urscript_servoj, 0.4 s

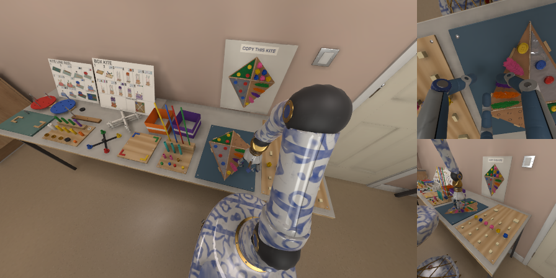R joints -12 26 -6 130 8 24 -49, 401 45 815, 0 1 -100, 66 75 1, 40, tips 0 -28 146, 24 14 147, -24 14 146. Torso joints 503. Base. Camera 11 170 1519, 58 15 -80, 25 -97 0
servoj([-0.2121, 0.4617, -0.0981, 2.2738, 0.1335, 0.4108, -0.8467])
rq_move(183)
set_thumb([0.000, -0.028, 0.146])
set_index([0.024, 0.014, 0.147])
set_middle([-0.024, 0.014, 0.146])
set_torso([0.503])
set_base([0.000, 0.000, 0.0000])

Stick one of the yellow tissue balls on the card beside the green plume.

servoj([0.0707, 0.5489, -0.0889, 2.0915, 0.1050, 0.5068, -1.0864])
rq_move(182)
set_middle([-0.024, 0.015, 0.146])
set_base([0.000, 0.000, -0.0001])
